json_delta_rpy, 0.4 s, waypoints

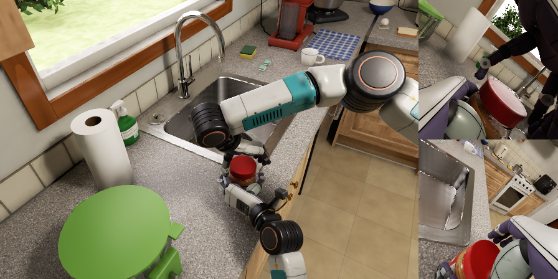R 578 -166 111, 1 -1 -100, -45 -90 0, 89, tips 15 -5 122, 21 99 121, 4 100 123, -12 100 120, -28 98 100. L 581 -174 59, 35 -91 -21, -93 -36 0, 89, tips 15 5 122, 21 -100 120, 4 -99 123, -12 -100 120, -28 -98 100. Camera 359 316 668, 42 -62 -66, -85 -53 -4

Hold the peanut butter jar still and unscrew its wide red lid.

{"right": {"position": {"x": 0.0, "y": 2.9, "z": -0.6}, "rotation": {"roll": 0.0, "pitch": 0.0, "yaw": 0.3}, "grip": 0.69, "thumb": {"thumb_x": 0.1, "thumb_y": 11.4, "thumb_z": 0.0}, "index": {"index_x": 0.0, "index_y": -14.0, "index_z": 2.2}, "middle": {"middle_x": 0.0, "middle_y": -11.5, "middle_z": 0.0}, "ring": {"ring_x": 0.0, "ring_y": -10.8, "ring_z": 0.0}, "little": {"little_x": 0.9, "little_y": -9.9, "little_z": 4.0}}, "left": {"position": {"x": 0.0, "y": 3.0, "z": 0.4}, "rotation": {"roll": 0.0, "pitch": 0.0, "yaw": 0.3}, "grip": 0.78, "thumb": {"thumb_x": 0.1, "thumb_y": -10.5, "thumb_z": 0.0}, "index": {"index_x": 0.0, "index_y": 1.4, "index_z": 0.5}, "middle": {"middle_x": 0.0, "middle_y": 7.5, "middle_z": 0.0}, "ring": {"ring_x": 0.0, "ring_y": 7.3, "ring_z": 0.0}, "little": {"little_x": 0.9, "little_y": 4.9, "little_z": 2.0}}}
